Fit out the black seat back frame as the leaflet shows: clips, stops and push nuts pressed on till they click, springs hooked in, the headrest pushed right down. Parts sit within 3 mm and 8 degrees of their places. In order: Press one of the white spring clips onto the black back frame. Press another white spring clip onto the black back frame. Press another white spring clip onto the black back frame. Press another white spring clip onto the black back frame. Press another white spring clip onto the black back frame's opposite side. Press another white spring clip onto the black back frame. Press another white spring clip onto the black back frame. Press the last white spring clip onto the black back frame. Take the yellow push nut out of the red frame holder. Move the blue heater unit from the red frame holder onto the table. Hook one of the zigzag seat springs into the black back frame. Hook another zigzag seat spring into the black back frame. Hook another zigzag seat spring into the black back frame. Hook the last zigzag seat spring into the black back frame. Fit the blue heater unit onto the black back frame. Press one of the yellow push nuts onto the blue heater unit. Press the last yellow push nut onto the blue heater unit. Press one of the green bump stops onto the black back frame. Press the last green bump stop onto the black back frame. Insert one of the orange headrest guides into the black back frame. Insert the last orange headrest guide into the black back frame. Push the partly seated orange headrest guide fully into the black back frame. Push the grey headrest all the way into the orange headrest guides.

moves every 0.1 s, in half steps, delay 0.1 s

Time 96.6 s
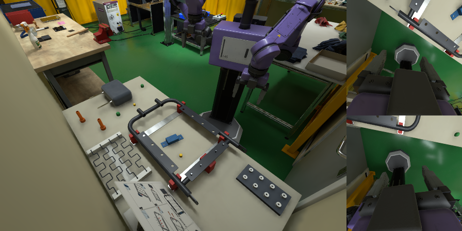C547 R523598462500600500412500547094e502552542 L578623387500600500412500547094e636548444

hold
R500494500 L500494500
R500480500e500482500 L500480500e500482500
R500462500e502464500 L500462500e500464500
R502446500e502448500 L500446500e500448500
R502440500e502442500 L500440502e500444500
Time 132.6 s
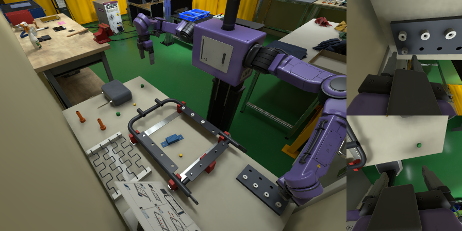C547 R455629489500600500433500574094e472601567 L611677304531594515456500590040e638591358

L517538508
L515536506
L510524503
L504512500500500500460
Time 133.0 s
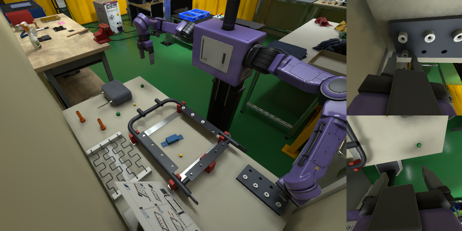C547 R455629489500600500433500574094e472601567 L613683305531594515455500589040e638592358

L502504500
hold
hold
L500498500
L500482500
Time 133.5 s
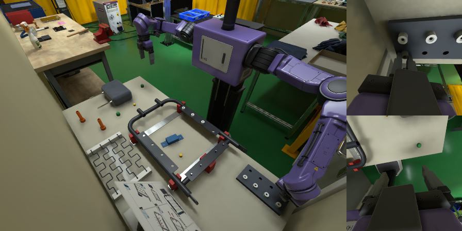C547 R455629489500600500433500574094e472601567 L614684305531594515455500589016e637592358

L498462504
L484434520500498500500
L465414543500496500500
L440408572500492500500
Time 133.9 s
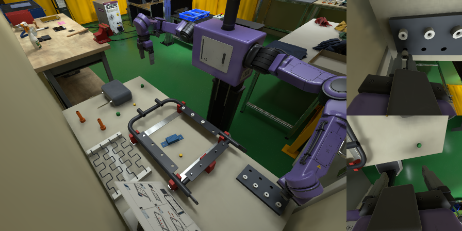C547 R455629489500600500433500574094e472601567 L613679305531594515455500589016e641593359

L421414596500490500500
L407426613502488500500
L400438622502488500500
L398448626502488500500
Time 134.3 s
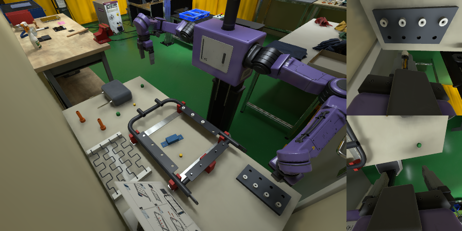C547 R455629489500600500433500575094e472601567 L602665319529594516450501587016e648599364

L395456629502488498500
L395462629502486500500
L393466631502486500500e449432472
L393474633504486500500e437428471
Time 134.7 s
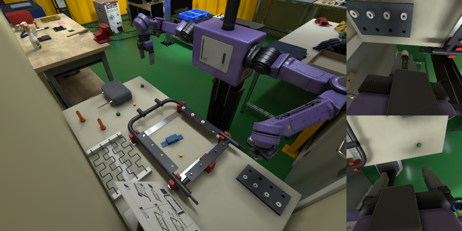C547 R455629489500600500433500575094e472601567 L585657339529594517445501583016e645594362

L391480635504486500500
L391490635504486502500
L393500631502488502500
L400516622502488502500e388446480
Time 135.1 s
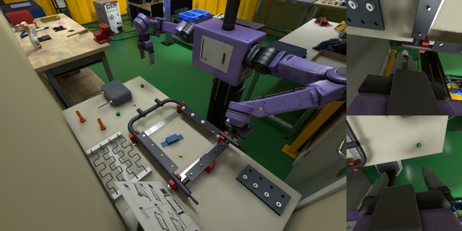C547 R455629489500600500433500574094e472601567 L568654360528594520439501579016e633581357

L414534607502490502500e389466484
L437546578502492502500e415492487
L463548548502494502500
L483534522
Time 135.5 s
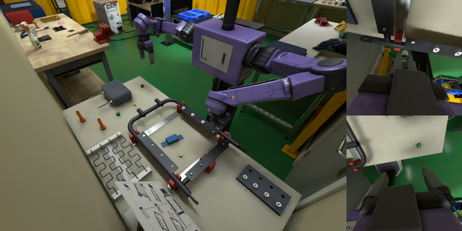C547 R455629489500600500433500574094e472601567 L552659379527594522434502575016e613573354

L495518510502498502500
hold
hold
hold
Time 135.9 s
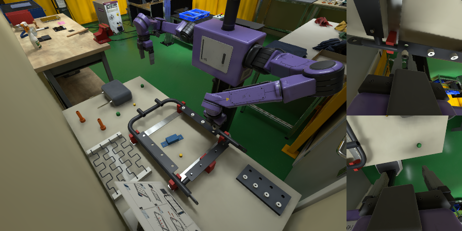C547 R455629489500600500433500574094e472601567 L551662380526594523433500575016e611574354

L496514502
L494528503
L496536504
L498536502
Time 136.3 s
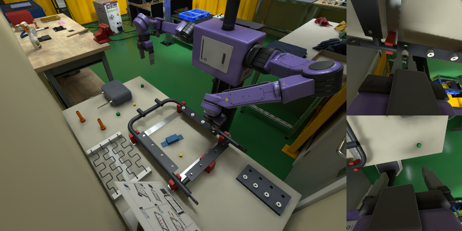C547 R455629489500600500433500575094e472601567 L550663381526594523433500575016e610575354

L500530500
L502528500
hold
hold
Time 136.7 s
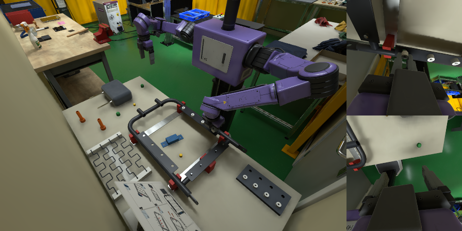C547 R456629489500600500433500574094e472601567 L550667381525594522433500575016e608576353

L502520500
hold
hold
L502502500
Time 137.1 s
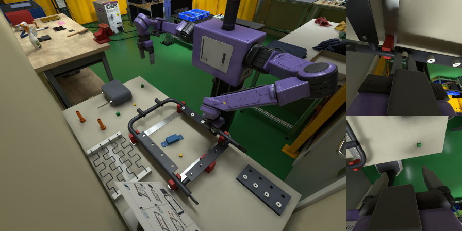C547 R456629489500600500433500574094e472601567 L550668381525594522433500575016e608576353

L502486500e508498501
L502470500e516494502
L500458500
L500464500
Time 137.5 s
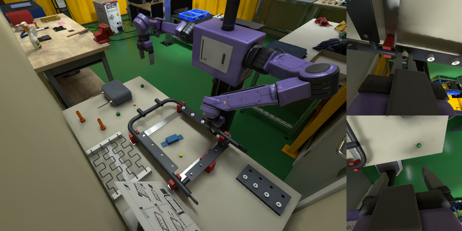C547 R455629489500600500433500575094e472601567 L550665381526594523433500575016e610575353

hold
hold
hold
hold
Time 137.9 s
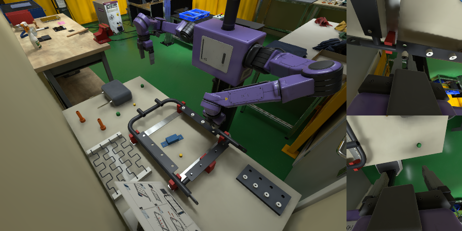C547 R455629489500600500433500574094e472601567 L550662381526594523433500575016e610574354

hold
L504514502502500498500
L504526500504500496500
L504536500505500494500
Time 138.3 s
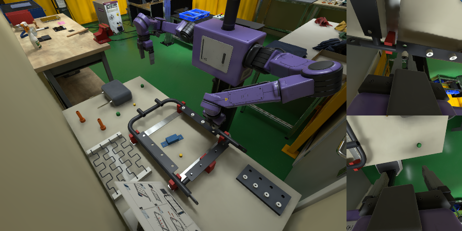C547 R455629489500600500433500574094e472601567 L550663381526594523433500575016e610574354

L502536498
L502532500
L502528502
L502520502
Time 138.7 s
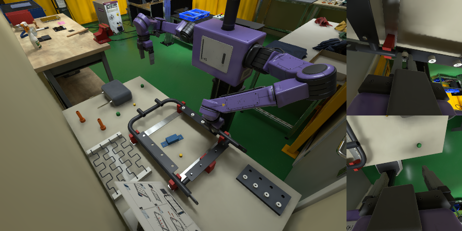C547 R455629489500600500433500574094e472601567 L551669381528593525433500575016e607576353

hold
hold
hold
L502506502
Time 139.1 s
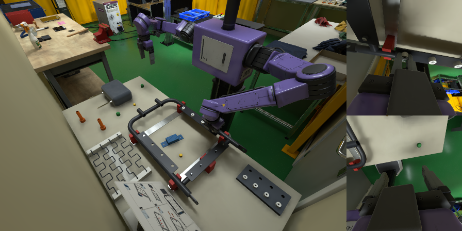C547 R456629489500600500433500574094e472601567 L551669381528593524433500575016e607577353

L502502500
L502500500
L502498500
L502496500
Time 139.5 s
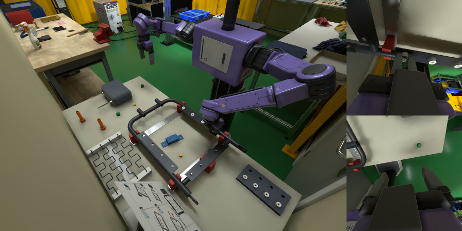C547 R455629489500600500433500575094e472601567 L551669381528593525433500575016e607577353

hold
hold
hold
hold
L500486502
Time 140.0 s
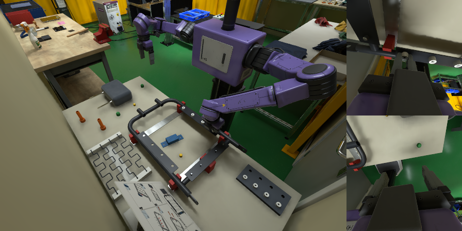C547 R455629489500600500433500575094e472601567 L551669381528593525433500575016e607576353

L500474502e512494501
L500464502
L500464502
L500474500
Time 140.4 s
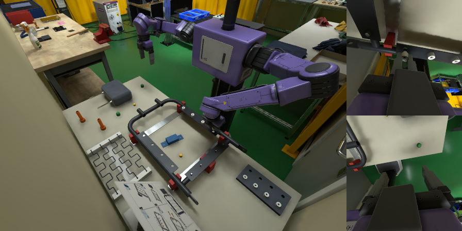C547 R455629489500600500433500574094e472601567 L551665381528593525433500574016e609576353

hold
hold
hold
hold
L500514502
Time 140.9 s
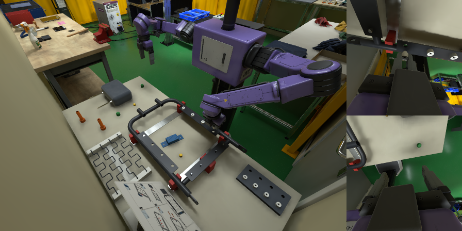C547 R455629489500600500433500574094e472601567 L551662381528593525433500575016e609574354

L500528502
L500538502
L500536500
L500532500
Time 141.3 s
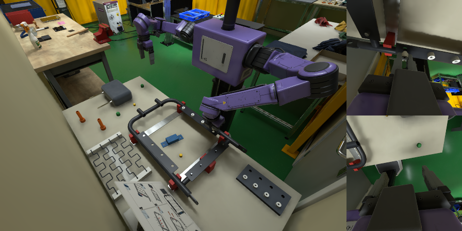C547 R455629489500600500433500574094e472601567 L551666381528593525434500575016e608575353

L502528502
L502522504
hold
hold
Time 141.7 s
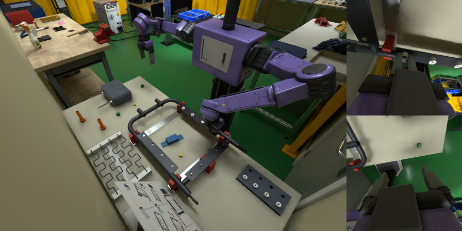C547 R456629489500600500433500574094e472601567 L551669381527593524433500575016e607576353

hold
L502508504
L502502502e504508498
L500500500
L500498500
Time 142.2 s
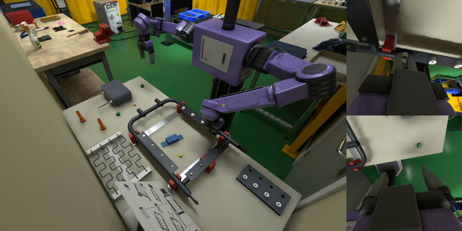C547 R455629489500600500433500574094e472601567 L551669381528593524433500575016e607576353

hold
hold
L500498502
hold
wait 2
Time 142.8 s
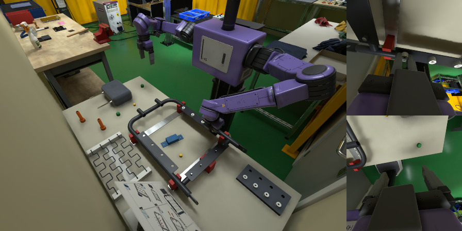C547 R455629489500600500433500575094e472601567 L551669381528593525433500575016e607577353

L500502502500500500524
hold
hold
hold
L500498498
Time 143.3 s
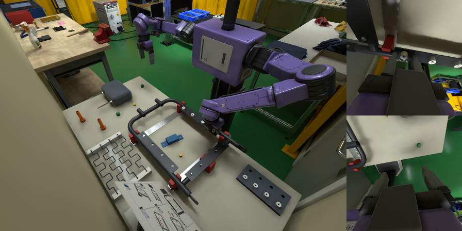C547 R455629489500600500433500574094e472601567 L551669381528593525433500575040e607577353

L496486496
L493470489500502500500
L493452473500508500500
L499444454500516500500
L514452427500536500500e528494503
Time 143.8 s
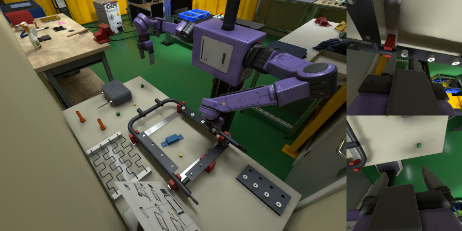C547 R455629489500600500433500574094e472601567 L550664378528593524435500576040e608574353

L530470405500554502500e536510500
L544492392500568502500e538520498
L553508385500572502500e542526499
L556518387498574500500e544532499
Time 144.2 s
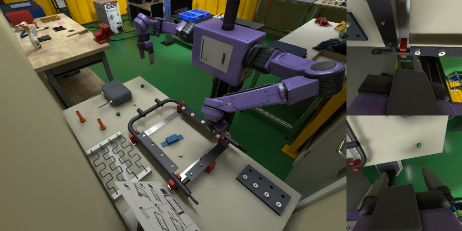C547 R455629489500600500433500574094e472601567 L553659366532593517455499589040e613575354

L556524389498574500500e550540499
L558530392498576500500
L558536392498576500500
L558542394498576502500
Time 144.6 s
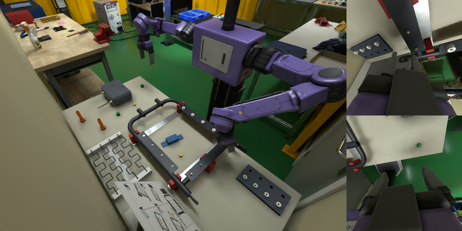C547 R455629489500600500433500575094e472601567 L563663346535594501500499600040e623583354

L555546399498574502500
L552552409500570502500
L547554423498562500500
L537552442498546500500
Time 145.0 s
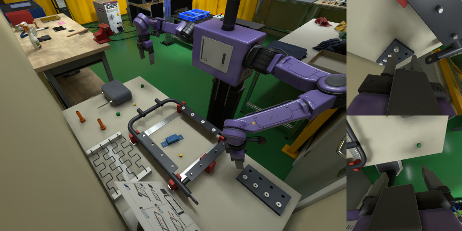C547 R455629489500600500433500574094e472601567 L571669331532594488535499594040e630588355

L526544463498530500500
L514528479
L507514493
hold
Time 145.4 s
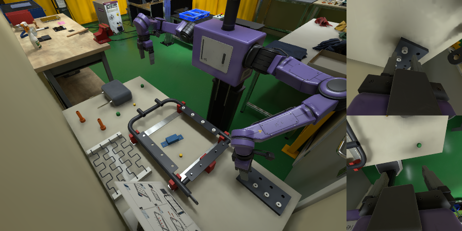C547 R455629489500600500433500575094e472601567 L576677323529594482554500584040e634592356

hold
hold
L504508498
L508518497
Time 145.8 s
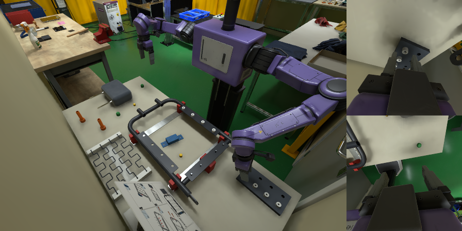C547 R455629489500600500433500574094e472601567 L577677323529594481555500584040e634592356

L513526495
L511530495
L509528495
L507524495
